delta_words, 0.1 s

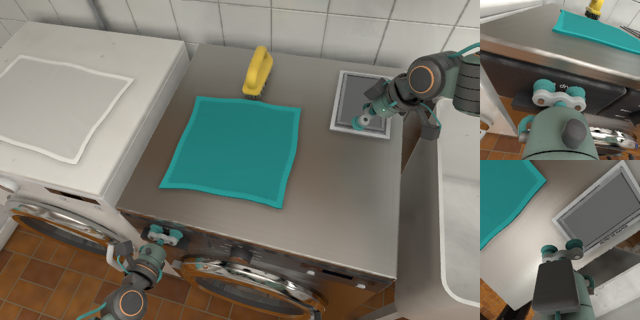R 225 571 462, -35 89 30, 65 -1 76, 40. L -221 707 272, 25 31 92, 96 0 -27, 40. Camera 1499, -7 84 54, 100 8 0

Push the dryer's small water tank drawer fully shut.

R right 0 L left 1 up 1 near 1 tipaway 0
